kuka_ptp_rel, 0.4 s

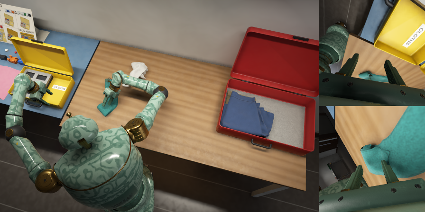R joints 70 57 -60 101 -91 91 -9, 477 -187 47, -21 69 -69, 20 -66 -72, 47. L joints 110 15 -79 53 145 -125 -41, 635 102 170, -15 -22 -96, 82 -57 0, 66. Torso joints 191. Base. Camera -325 -123 1457, 38 -22 -90, -54 -84 -2

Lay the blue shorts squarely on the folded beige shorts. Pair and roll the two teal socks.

R: PTP_REL {A1 6.21, A2 0.28, A3 -2.33, A4 4.18, A5 -7.98, A6 3.81, A7 6.18}
R: GRIP(58.4)
L: PTP_REL {A1 -0.01, A2 -0.03, A3 0.00, A4 -0.06, A5 -0.01, A6 -0.01, A7 -0.03}
